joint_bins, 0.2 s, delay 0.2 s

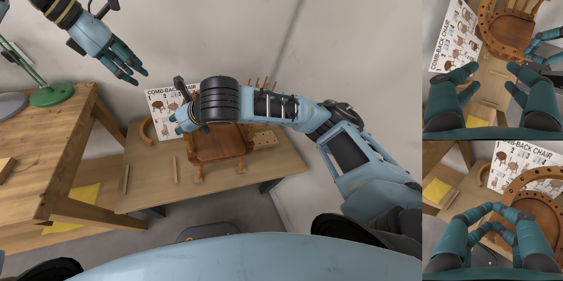R joints 74 27 -67 128 49 -89 148, 437 33 398, 57 38 -73, 55 -84 0, 0, tips 19 -6 132, 19 6 132, -19 5 130, -19 -8 130. L joints 96 43 -63 87 104 -94 71, 525 141 514, 17 -45 -88, -93 -37 0, 42, tips 18 29 131, 19 -29 131, -19 -29 131, -19 29 131. Torso joints 625. Base. Head -8 54. Camera 126 -9 715, 58 -8 -81, -14 -99 0

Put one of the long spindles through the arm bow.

128 128 129 128 129 128 128 1 128 128 128 128 128 128 128 128 128 128 128 128 128 128 128 128 128 128 128 96 128 128 128 128 128 128 128 128 128 128 128 128 128 128 128 128 128 128
